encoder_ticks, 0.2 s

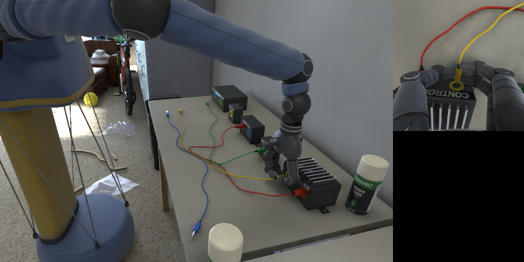R joints 100 42 -125 66 -69 18 12, 901 -524 39, -4 -1 -100, -24 97 0, 5, tips 0 -15 158, 15 11 159, -15 14 159. Torso joints 732. Base. Camera 584 -1172 571, 7 88 -47, 100 -7 1
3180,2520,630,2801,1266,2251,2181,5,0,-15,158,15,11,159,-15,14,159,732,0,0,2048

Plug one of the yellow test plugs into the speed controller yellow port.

3180,2518,630,2798,1266,2250,2181,0,0,1,147,15,-1,152,-15,-1,152,732,0,0,2048
